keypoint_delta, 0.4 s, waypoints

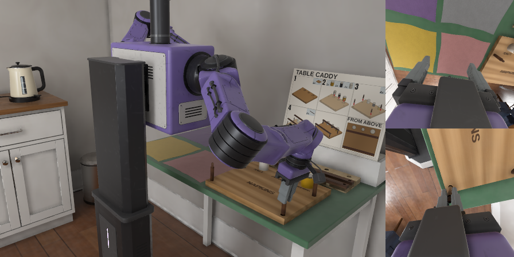R 283 485 884, -12 98 16, 80 0 60, 12. L 68 355 1428, 0 100 0, 65 0 -76, 94. Base. Camera 567, 0 29 96, 100 -1 0

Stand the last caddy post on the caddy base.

R500507500510499509491499494 L500500500 B500500500
